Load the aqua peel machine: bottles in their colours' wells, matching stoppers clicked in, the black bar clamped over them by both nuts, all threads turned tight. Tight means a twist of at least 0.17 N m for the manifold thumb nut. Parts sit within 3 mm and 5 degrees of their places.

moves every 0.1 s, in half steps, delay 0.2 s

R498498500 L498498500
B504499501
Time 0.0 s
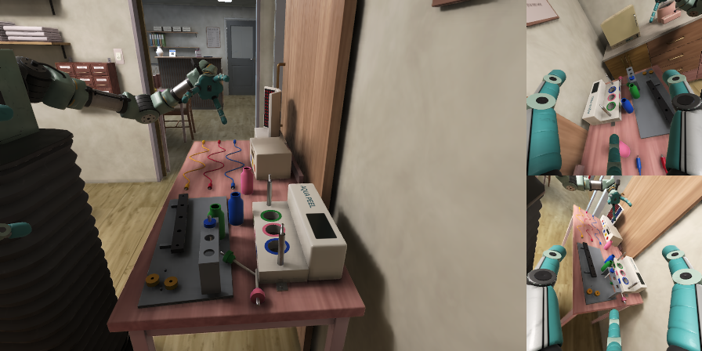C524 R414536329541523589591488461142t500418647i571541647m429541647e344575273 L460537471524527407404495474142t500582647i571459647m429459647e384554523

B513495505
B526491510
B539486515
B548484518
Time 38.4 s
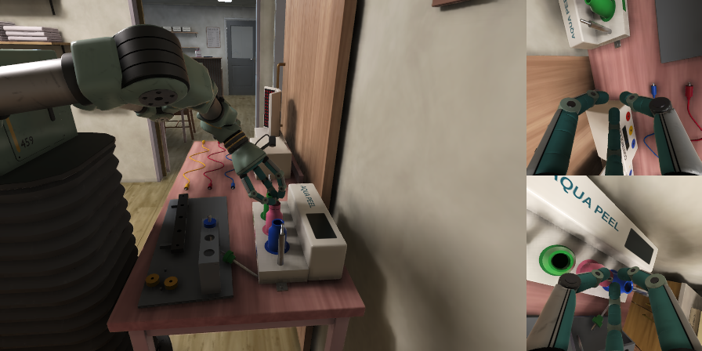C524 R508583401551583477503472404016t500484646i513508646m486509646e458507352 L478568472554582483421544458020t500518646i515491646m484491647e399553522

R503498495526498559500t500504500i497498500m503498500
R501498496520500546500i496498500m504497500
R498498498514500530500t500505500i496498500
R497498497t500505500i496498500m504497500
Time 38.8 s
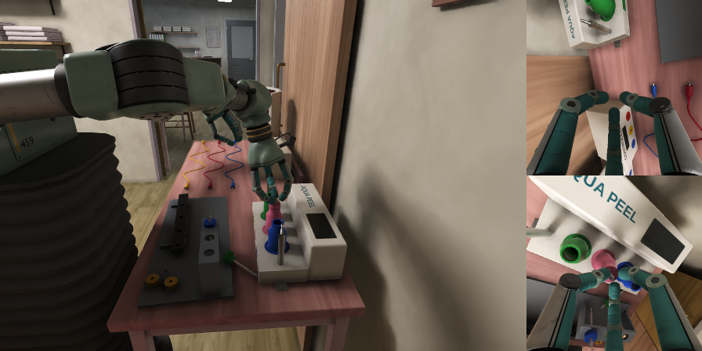C524 R508583401520598491511489401011t500487646i512507647m488507647e460511348 L478568472554582483421544458020t500518646i515491646m484491647e398553522

R497500497t500505500i496498500m504498500
R497502497t500499500i496497500m500500499
R497502497500500500500t500501499i499499499m501499499
Rt500505498i496498497m506496497
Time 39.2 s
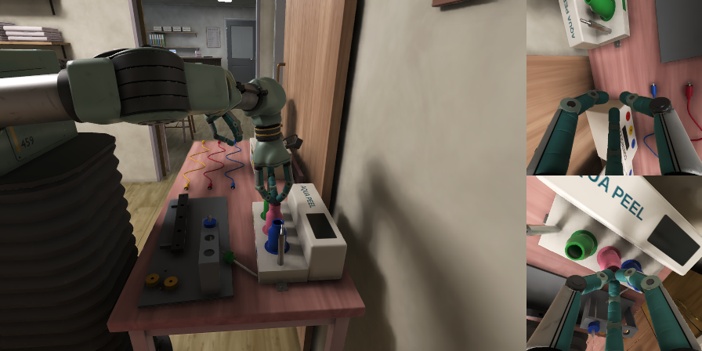C524 R508583401513599495511493401005t500490647i508505647m490506647e460512348 L477568472554582483421544458020t500518646i515491646m484491647e398553522

Rt500509496i492496495m510494495
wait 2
R497504497t500512494i486492491m514490491
R497508497t500519489i478487484m522486484
R497514497t500521487i476486481m525484480
R497520497
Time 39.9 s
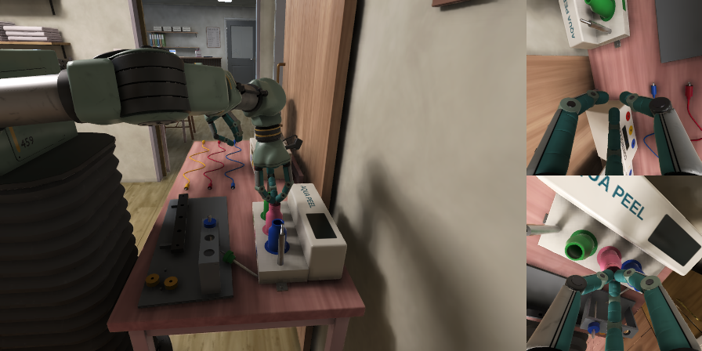C524 R508584401513599495511493401002t500491646i507504646m492506646e460512348 L478568472554582483421544458020t500518646i515491646m484491647e398553522

R497526495
R497532495
R497534495
R497536495
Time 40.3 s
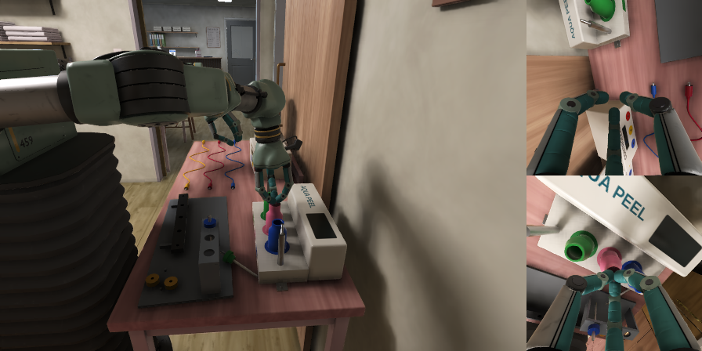C524 R508585402514599495511493401001t500492646i507504645m493506646e460513348 L477568472555582483421544458020t500518646i515491646m484491647e399553522

hold
hold
hold
R497524493
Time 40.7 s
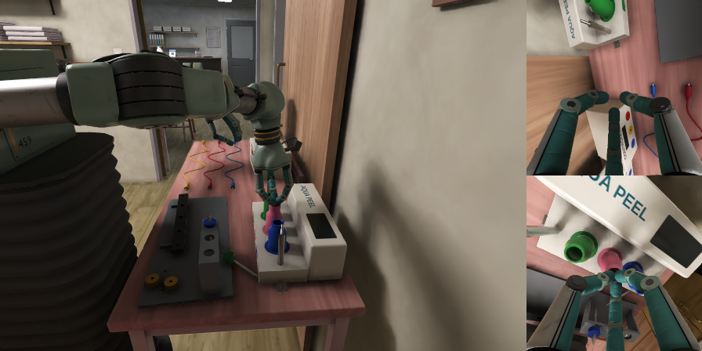C524 R508585402514599495511494401001t500493645i507504645m494508645e460514348 L477568472555582483421544458020t500518646i515491646m484491647e399553522

R497518493
R497512493
R497504493
R495498493
R495494493t500514492i481489487m518486487
R495492493t500505497i493496496m507495496
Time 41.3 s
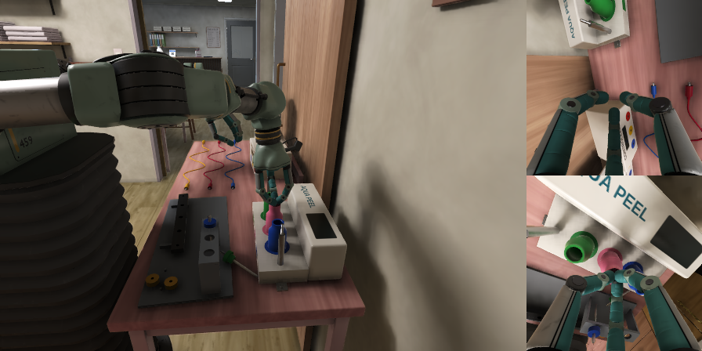C524 R508585402513599495511493401001t500493645i507504645m494509645e460513348 L478568472554582482421544458020t500518646i515491646m484491647e399553522

Rt500499500i501500500m500501500
R497492495t500498500i502501500m499501500
R497492497t500498499i502501499m498501499
R497484497t500497499i503502499m497501499
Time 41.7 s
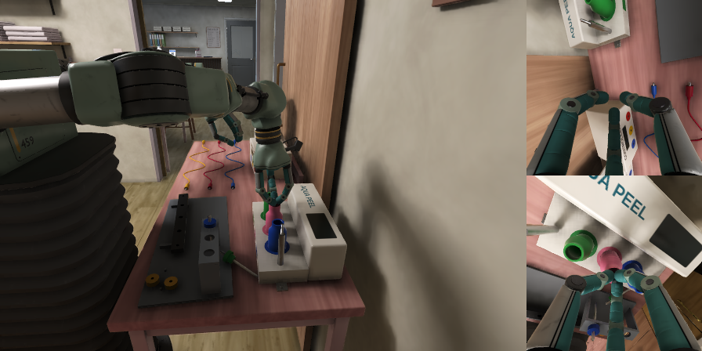C524 R508585401513599495511493401005t500491646i509505646m493510646e460513348 L478568472554582483421544458020t500518646i515491646m484491647e399553522

R493478496500496500500t500494500i505503500m494500500
R477468491500488498500t500495501m494499501
R459464483501476494500t500496501i503502501
R434466473500460490500t500498501
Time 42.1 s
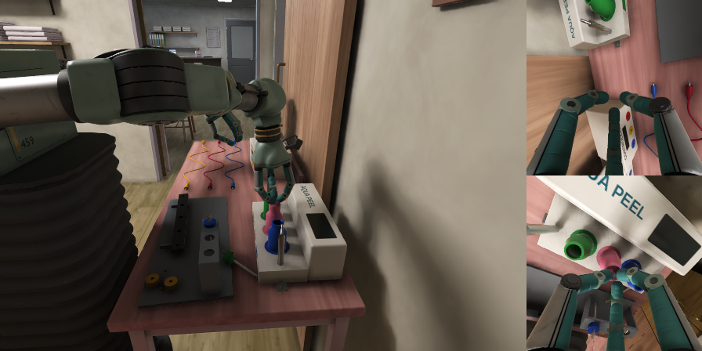C524 R508583401513599494512493401014t500485645i513507645m489510646e460511347 L478568472554582483421544458020t500518646i515491646m484491647e398553522

R414472464501448486500e497470403
R395484458501436486500
R385490454502430484500m499500500
R382496451502428484500
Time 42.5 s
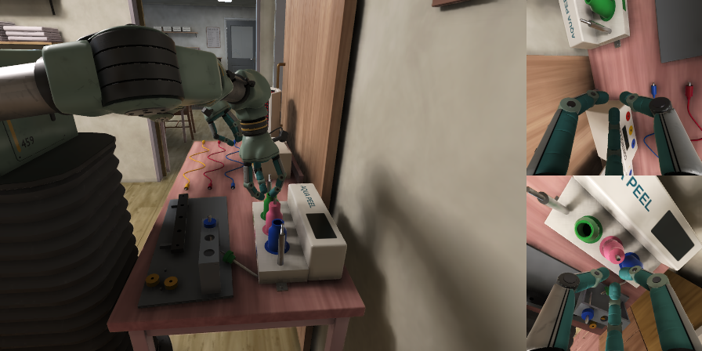C524 R498578397519598498533492406018t500483646i515508646m486509646e459505332 L478568472554582482421544458020t500518646i515491646m484491647e398553522

R380498450502428484500
R385500454501430486500
R397500458501436488500
R419500467500452490500
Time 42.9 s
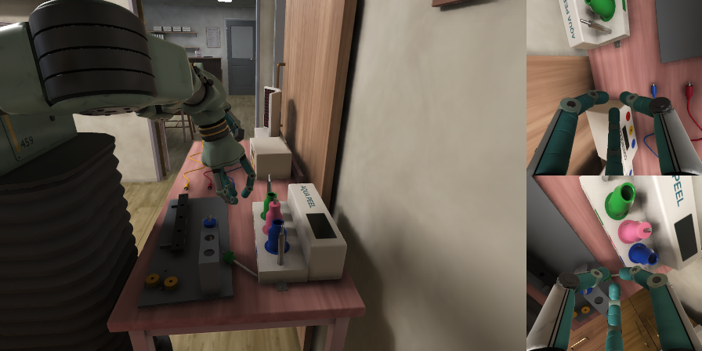C524 R480577390528596508565488425018t500483646i515508646m485509646e457502316 L478568472554582482421544458020t500518646i515491646m484491647e398553522

R444500477499468494500
R468498487499482496500
hold
hold
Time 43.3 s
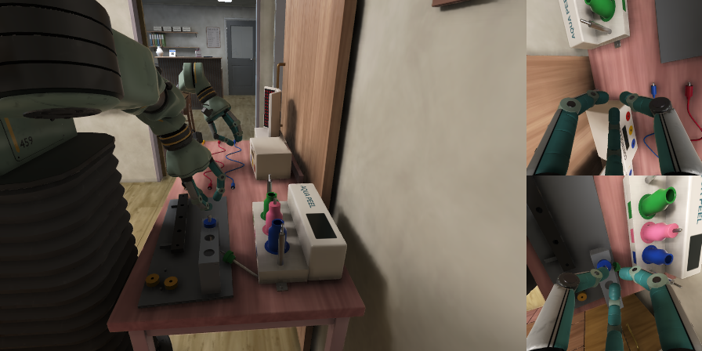C524 R468578386530594516582483445018t500483646i515508646m485509646e454501309 L477568472554582483421544458020t500518646i515491646m484491647e398553522

hold
hold
R500502498
R500508498502500500500
R502520500502500502500
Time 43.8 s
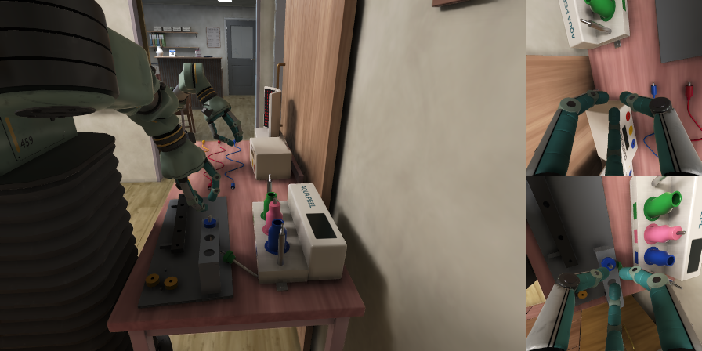C524 R467578385530594516583483447018t500483646i515508646m485509646e454501309 L478568472554582483421544458020t500518646i515491646m484491647e398553522

R504530501
R506538501502500502500
R506540501
R504538499502500500500
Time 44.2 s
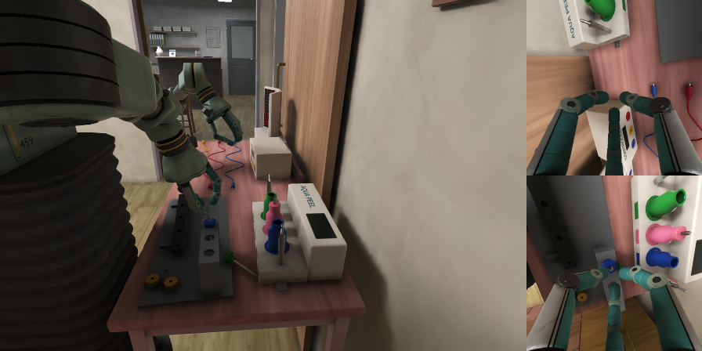C524 R468582386529594517583484447018t500483646i515508646m485509646e455504309 L478568472554582483421544458020t500518646i515491646m484491647e398553522

R502532500
R500522500
R500512500t500504500i497498500m503498500
Rt500505500m503497500
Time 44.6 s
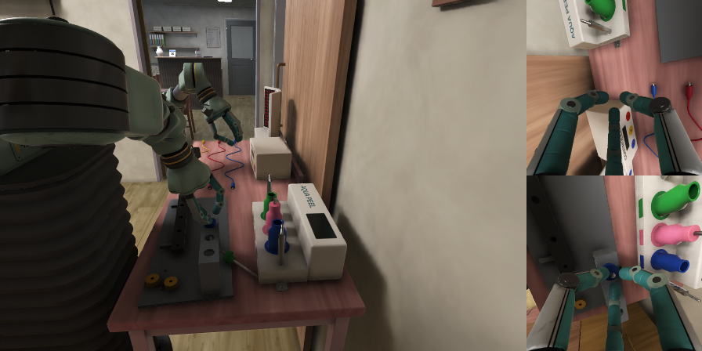C524 R469588386529594518583485447018t500483646i515508646m485509646e456508310 L478568472554582483421544458020t500518646i515491646m484491647e398553522

R500502498t500505500i496498500m503497500
Rt500499500i496498500m504497500
Rt500499499i496498500m504498500
Rt500499500i496498500m504498500
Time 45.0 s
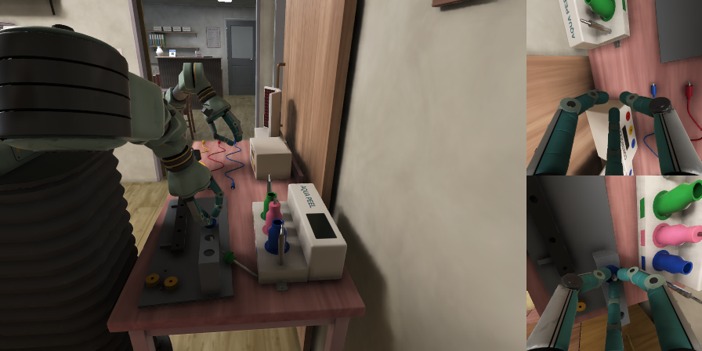C524 R469588386528594518584485447010t500486647i511506646m489506646e456509310 L477568472555582483421544458020t500518646i515491646m484491647e398553522

Ri501500500m504498500
R498500498t500502500i497498499m502499499
Rt500505498i493496496m506497496
Rt500506497i492496496m506497496
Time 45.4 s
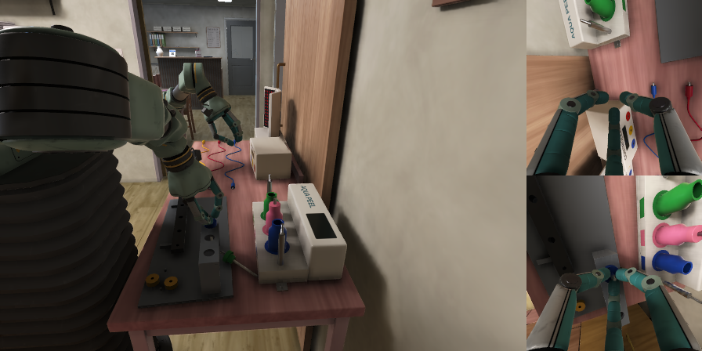C524 R469588386528594518584485447009t500484647i510506647m492505647e456509310 L478568472554582483421544458020t500518646i515491646m484491647e398553522

Rt500507497i492495495m507496496
R498496498
R498492498t500507497
R498482498
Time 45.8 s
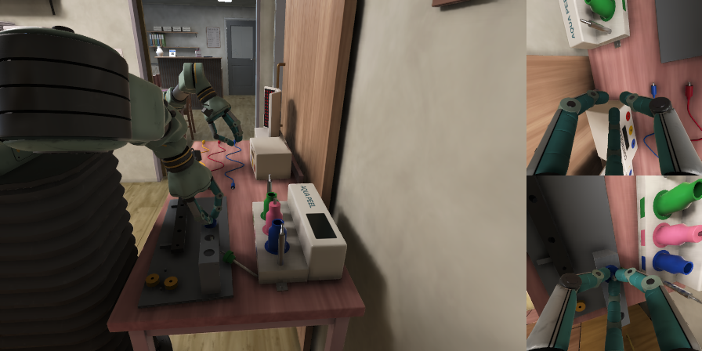C524 R469589386528594518584485447007t500484647i509505646m492504646e456509310 L478568472554582483421544458020t500518646i515491646m484491647e398553522

R498466498
R498446498
R499428496
R501414496500502500500t500506497i494497497
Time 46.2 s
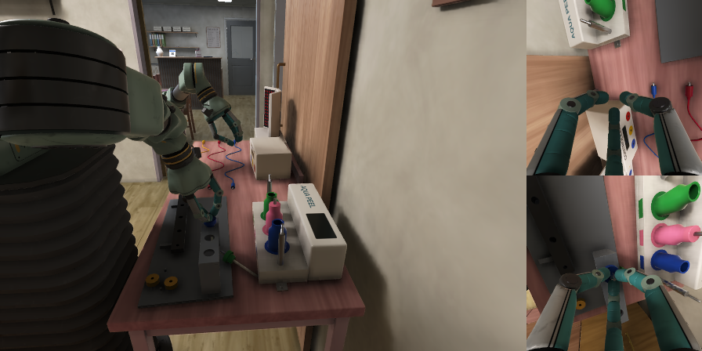C524 R469585386529594518583485447004t500486646i508504645m493503645e456506309 L478568472554582483421544458020t500518646i515491646m484491647e398553522

R503408497500506500500
R515406497500516500500
R530414496500530500500m505496497
R546424498500546500500
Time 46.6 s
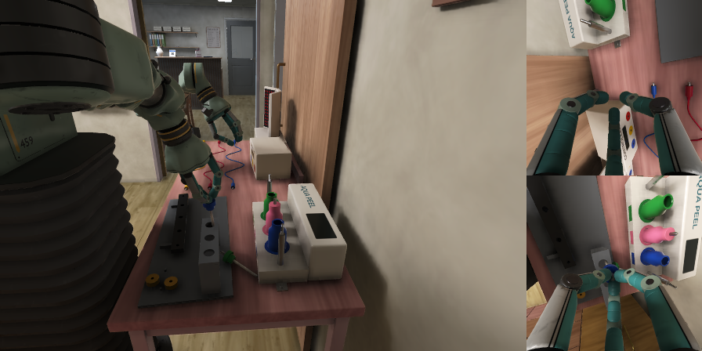C524 R470571386529594517582485445004t500487646i508504646m493504645e453497308 L478568472554582483421544458020t500518646i515491646m484491647e398553522

R560438499500558500500t500504498i495497497m504497497
R570452497498568500500t500503499i496498498m503498498
R580464498498574500500
R583476496498578500500
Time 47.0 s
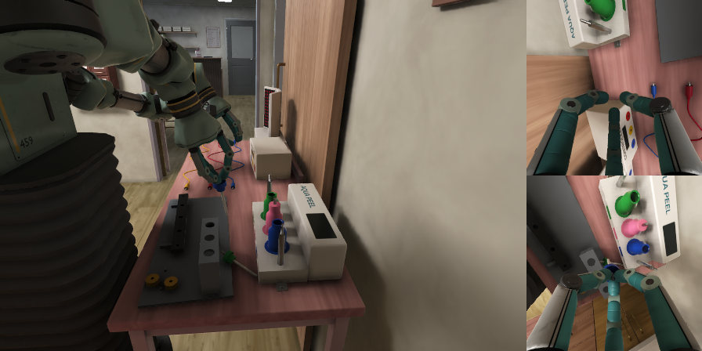C524 R479560386532594508563485424004t500487646i508504646m493504645e452490312 L478568472554582483421544458020t500518646i515491646m484491647e398553522

R585486497498576498500
R585496497498574498500
R585506497498572498500
R582512498498570498500
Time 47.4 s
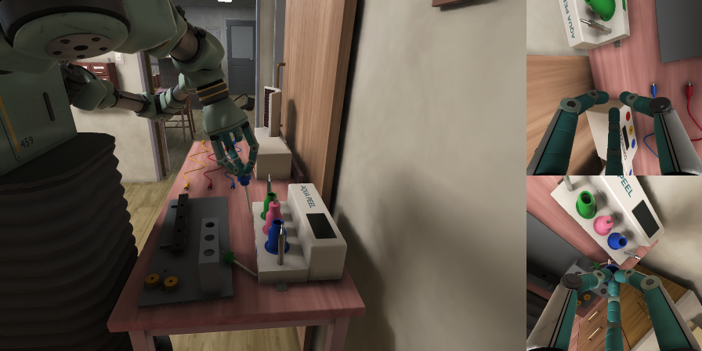C524 R492558385532594493527484405004t500486646i507504646m493504645e454489322 L478568472554582483421544458020t500518646i515491646m484491647e398553522

R577514497498568498500
R564514498498556498500
R546508496500542498500t500505498i496497498m504497498
R527506498500526498500
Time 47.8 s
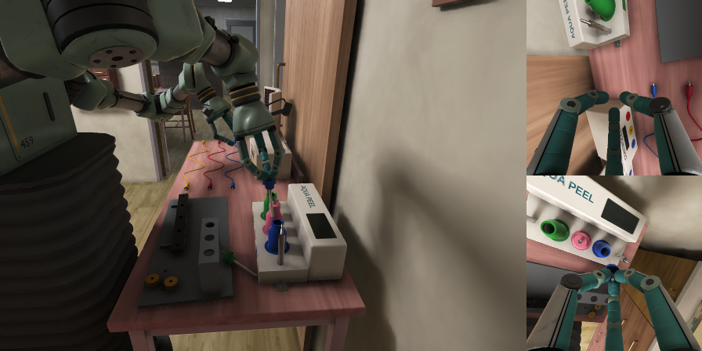C524 R505560385528594480489483402004t500486646i507504646m493504645e456492334 L478568472554582483421544458020t500518646i515491646m484491647e398553522

hold
hold
hold
hold
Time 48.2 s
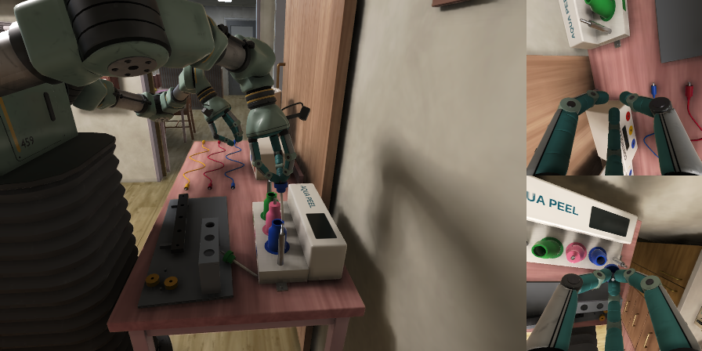C524 R509561384526594477478483404004t500487646i508504646m493504646e457494338 L478568472554582483421544458020t500518646i515491646m484491647e398553522

R497496497502500500500
R497498495505500503500
R497498493511500507500
R497500493516500510500
R498498491520500511500
R498498491522500511500
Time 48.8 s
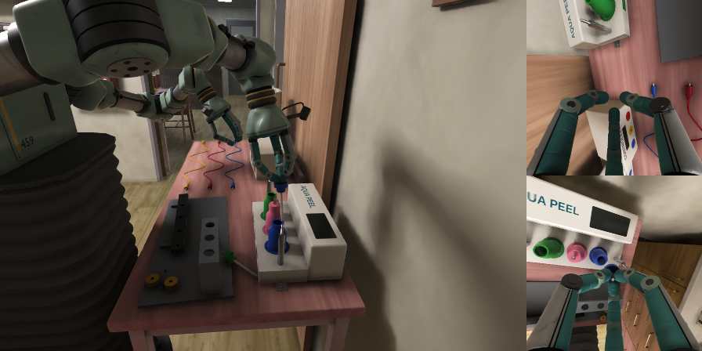C524 R509561384524595480478486403004t500487646i508504646m493504646e457495336 L478568472554582483421544458020t500518646i515491646m484491647e398553522

R497498493519500508500
R497498495513500505500
R497498497507500504500
hold
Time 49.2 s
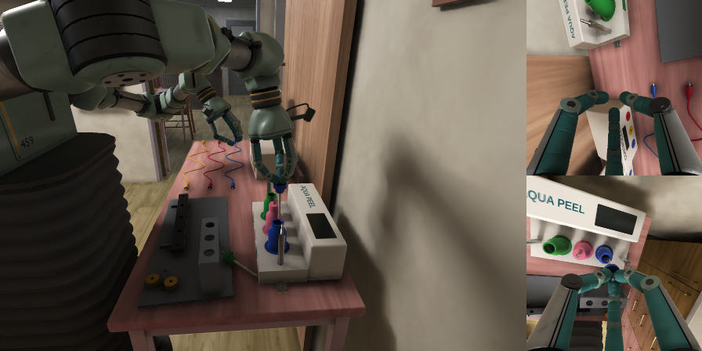C524 R509562384518598491479495402004t500487646i508504646m493504646e458497331 L478568472554582483421544458020t500518646i515491646m484491647e398553522

hold
hold
R497502497
R497508497
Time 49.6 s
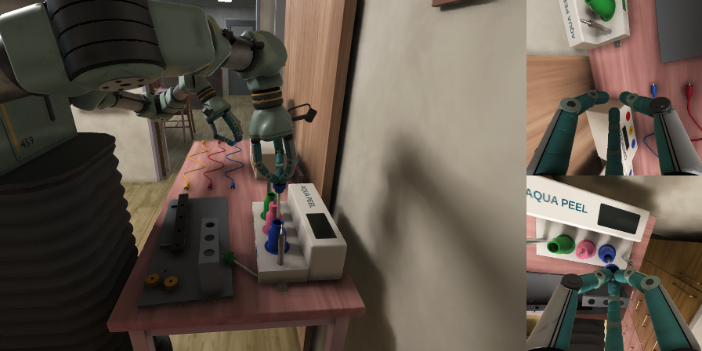C524 R509562384517598493479497402004t500487646i508504646m493504646e458497330 L478568472554582483421544458020t500518646i515491646m484491647e398553522

R497524497
R498538498
R498556498
R498568498
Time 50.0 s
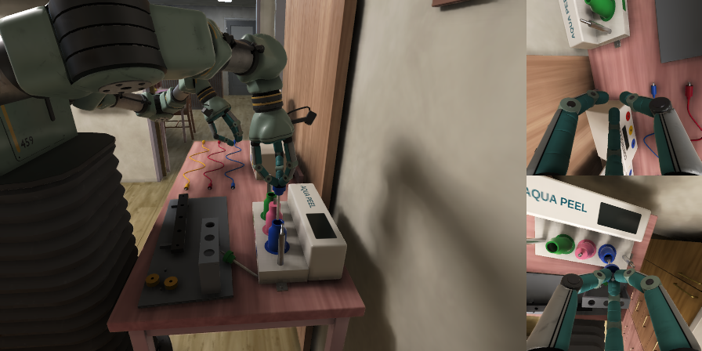C524 R509565384517598493479497402004t500487646i508504646m493504646e458499330 L478568472554582483421544458020t500518646i515491646m484491647e398553522

R497578497
R497576497
R497566497
R497550497
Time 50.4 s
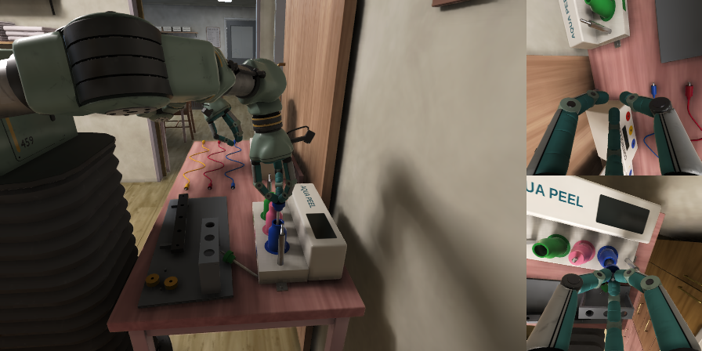C524 R509577384517598493479497402004t500487646i508504646m493504646e460507330 L478568472554582483421544458020t500518646i515491646m484491647e398553522

R498532500504500501500
R498516500505500505500t500503498i497498498m503498498
R500504500506500510500t500501499i499499499m501499499
R500498498505500513500t500501500i499500500m500500501
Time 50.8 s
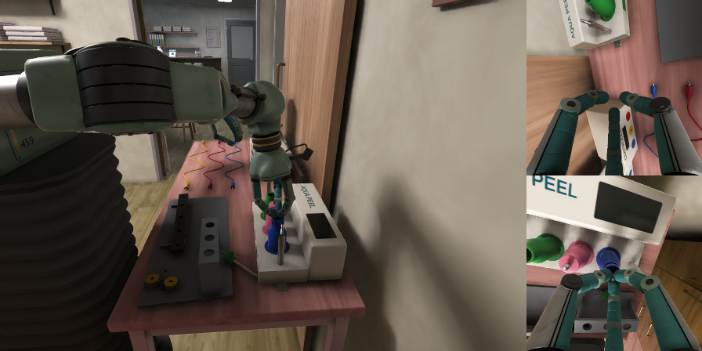C524 R509584384516598494479497402004t500487646i508504646m493504646e460511330 L478568472554582483421544458020t500518646i515491646m484491647e398553522

R498496498505500513500t500504499i495497498m504498498
R498496498504500511500t500505498i494497497m506497497
Rt500505498i494496497m506496496
R498498500
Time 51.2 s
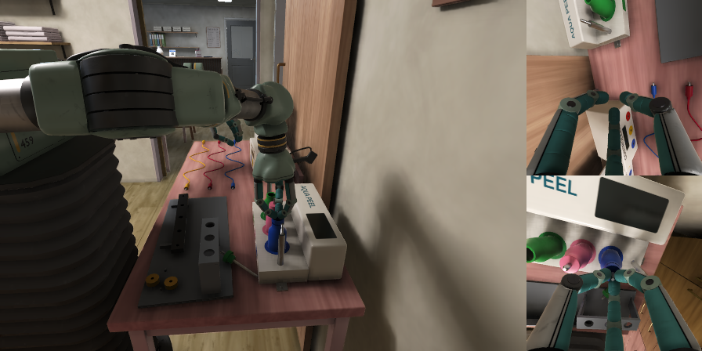C524 R509584384509600497479499402004t500487646i507504646m493504646e460512331 L478568472554582483421544458020t500518646i515491646m484491647e398553522

R498498500t500505498
R500500500
hold
hold
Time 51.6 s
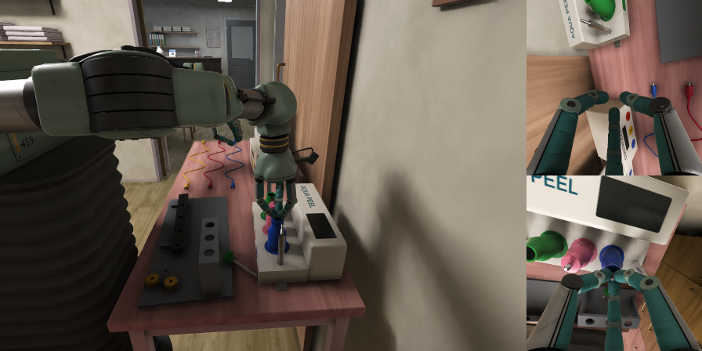C524 R509584384508600497479499402003t500487646i507504646m493504646e461513331 L478568472554582483421544458020t500518646i515491646m484491647e398553522

hold
hold
R497500497t500510495i489493493m510493493
R497504497t500516491i482489487m517489487
R497512497t500518490i480488485m520488486
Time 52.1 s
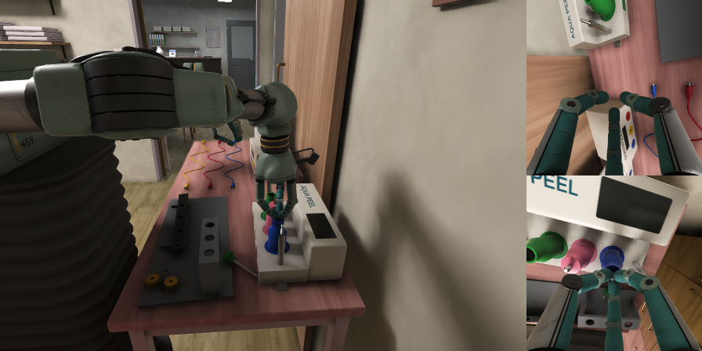C524 R509584384508600497479499402003t500487646i507504646m493504645e461513332 L478568472554582483421544458020t500518646i515491646m484491647e398553522

R497516497i482488486m519488486
R497520497t500518490i481487485m519487485
R497526497t500520488i479485483m521486483
R498528498m521485483
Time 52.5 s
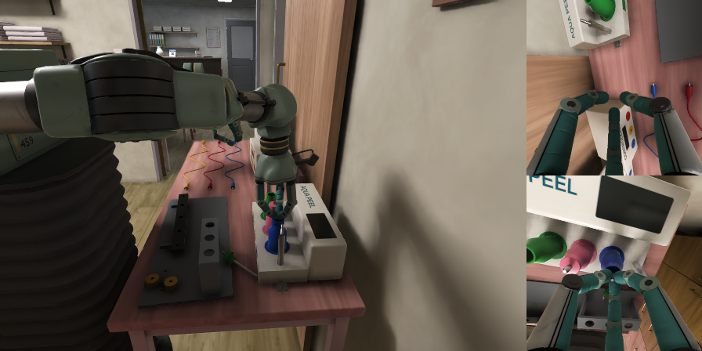C524 R509585384508600497479499402001t500488646i505504645m495504645e461514331 L477568472555582483421544458020t500518646i515491646m484491647e398553522

R498530500
Ri478485482m522486482
hold
R497528497
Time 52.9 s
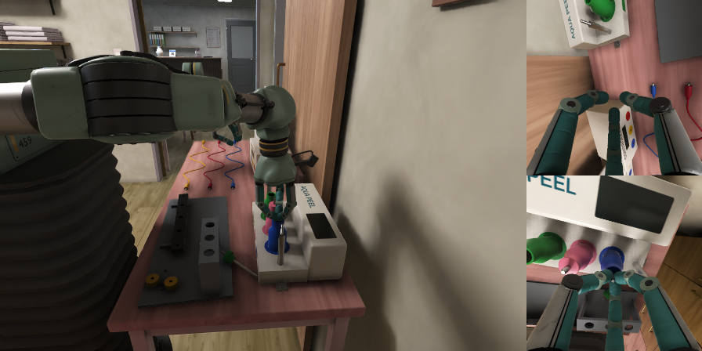C524 R509586384509600498479500402000t500489645i505506645m496505644e461514332 L477568472555582483421544458020t500518646i515491646m484491647e399553522

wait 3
R497524497
R497518497
R497510497
R497504497
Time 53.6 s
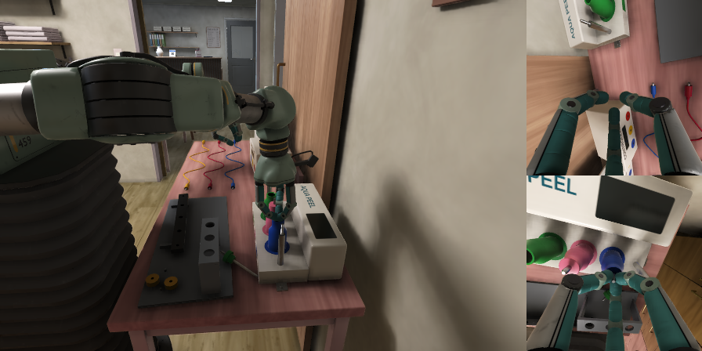C524 R509586384509600498479500402001t500490644i504506645m495506644e461514332 L477568472555582483421544458020t500518646i515491646m484491647e399553522

R497498497
R497496497t500514493i484488487m517488488
R497494497t500505498i494496497m506496497
Rt500500499i500501500m500501500
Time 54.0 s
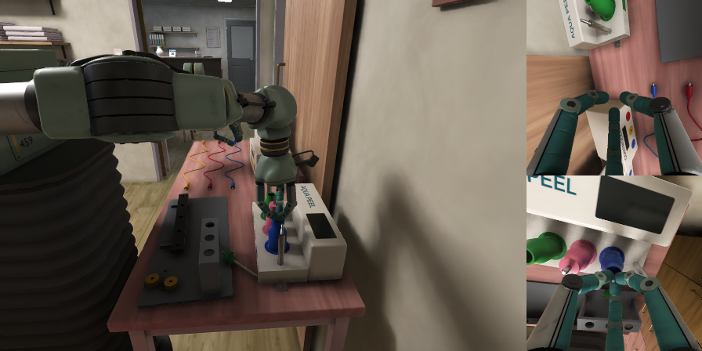C524 R509585384508600497479499402001t500489645i505506645m495505644e461514332 L478568472554582483421544458020t500518646i515491646m484491647e399553522

R497494497t500499499i501501500m499501500
R497492497t500498499i502501499m498501499
R497486497t500498499i502501499m498501499
R493476496t500499500i501500500
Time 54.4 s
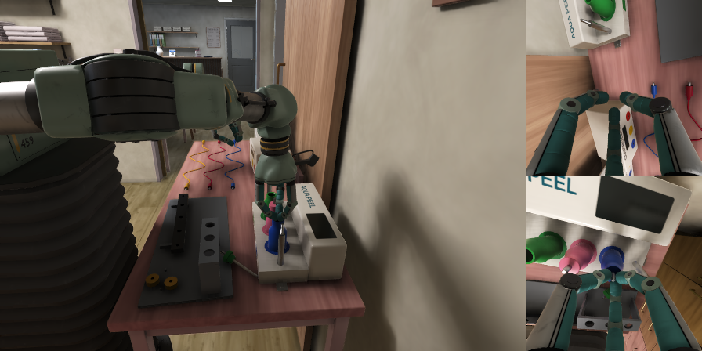C524 R509585384508600497479499402006t500486645i506508645m493507645e461513332 L478568472554582483421544458020t500518646i515491646m484491647e398553522

R482464490499502504500t500501500
R469454481500506508500t500501501i504501501m496501501
R452454469499510514500t500499502i505501501m495501502
R438466457498512520500i505500501m495501502
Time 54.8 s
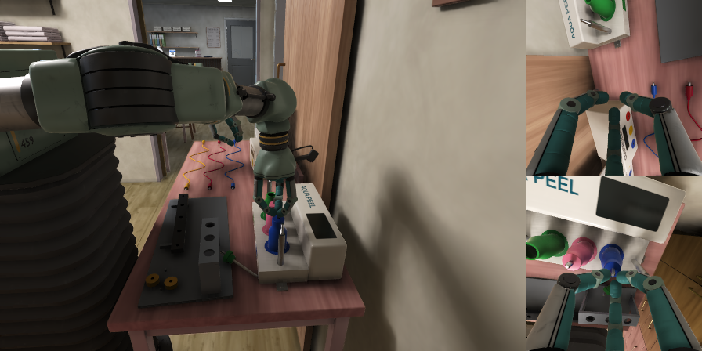C524 R507581383507600496478498402008t500486645i508508645m491507644e460510330 L478568472554582483421544458020t500518646i515491646m484491647e398553522

R429500453497516524500t500498501i504500501
R429536453496518528500
R439576460497520530500
R452600467497520530500m499500500
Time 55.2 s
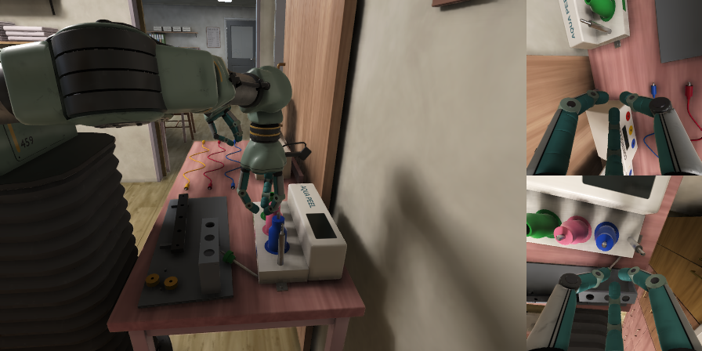C524 R497579377495600495471494405015t500484647i513508647m487508646e459508323 L477568472555582483421544458020t500518646i515491646m484491647e398553522

R463606475498518528500
R472596479497516524500
R477574485498512518500
R484552488499508512500
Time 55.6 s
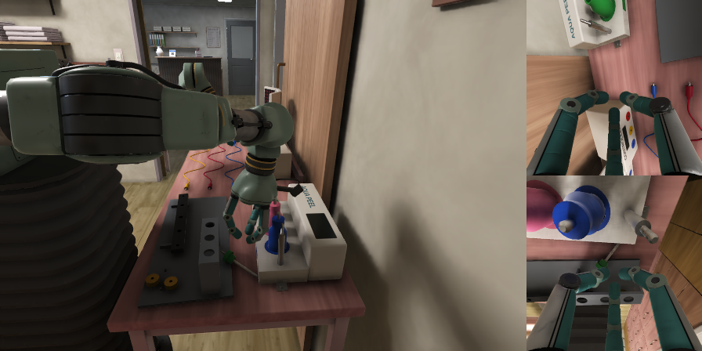C524 R490595372479598495463487408016t500484647i514508647m486508646e460519322 L478568472554582483421544458020t500518646i515491646m484491647e398553522

R489528493
hold
hold
hold
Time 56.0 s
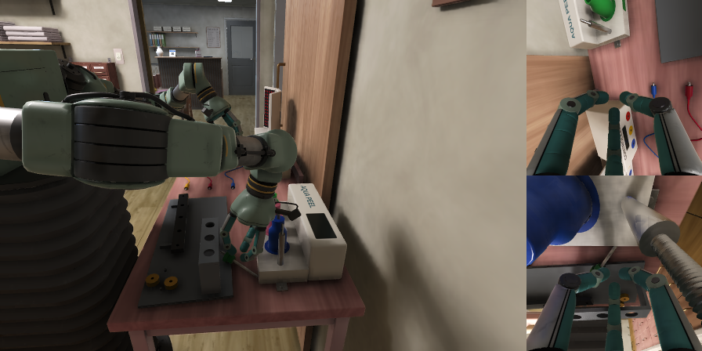C524 R488601371473596495460485410016t500484647i514508647m486508646e460524322 L478568472554582483421544458020t500518646i515491646m484491647e398553522

hold
R498504500
R498510500
R498520502
R498528502
R497536503
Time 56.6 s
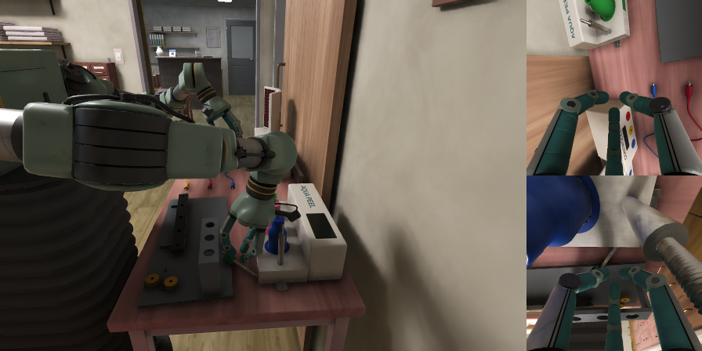C524 R488603371473596495460485410016t500484647i514508647m486508646e460525323 L478568472554582483421544458020t500518646i515491646m484491647e398553522

R497542503
R497538503
R498530502
R498520502500500500500
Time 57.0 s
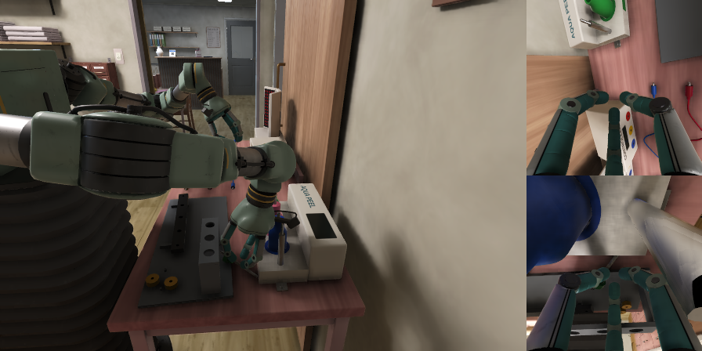C524 R488609372473596495460484410016t500484647i514508647m486508646e460529324 L478568472554582483421544458020t500518646i515491646m484491647e398553522

R498512500t500504500i496498500m503498500
R498506500t500505500i496497500m504498500
R498502498t500505500i495497500m504498500
Ri495497500m504497500
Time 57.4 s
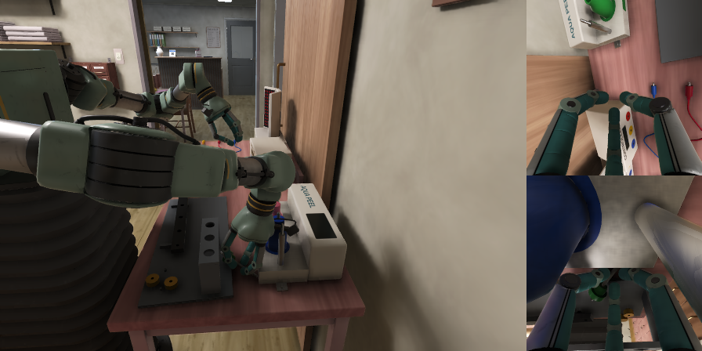C524 R488612373473596495460484410013t500486647i512508647m487508646e460531326 L478568472554582483421544458020t500518646i515491646m484491647e398553522

R497500497t500499500i495496500m504497500
Ri494496499m504497500
Rt500505498i495496497m504497498
Rt500513494i490492492m510494493
